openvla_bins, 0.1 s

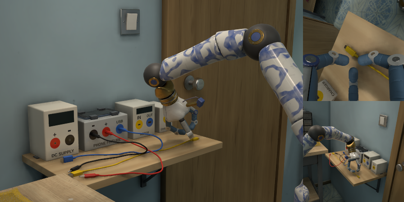R 125 107 1323, 45 73 51, -64 67 -39, 19, tips 0 -18 132, 15 9 133, -15 9 133. Base. Camera 398, 0 -98 -20

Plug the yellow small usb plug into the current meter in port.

129 129 129 128 128 128 35 128 128 128 128 128 128 128 128 128 128 128 128
